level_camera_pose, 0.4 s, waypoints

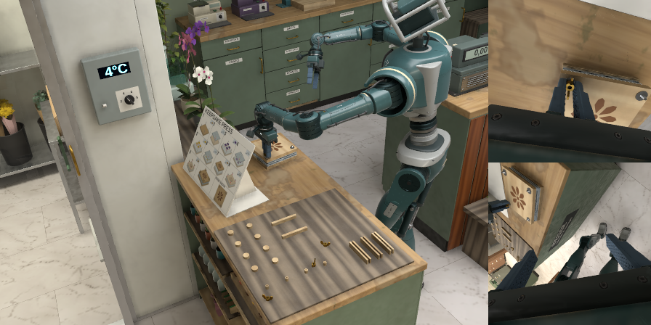R 239 964 2149, -18 82 -55, 30 57 76, 110. L 3 1100 1778, 0 100 1, -47 -1 88, 13. Base. Camera 2034, -5 54 84, 100 9 0
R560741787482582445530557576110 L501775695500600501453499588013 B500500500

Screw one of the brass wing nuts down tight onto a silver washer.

L501775695500600501524499597000
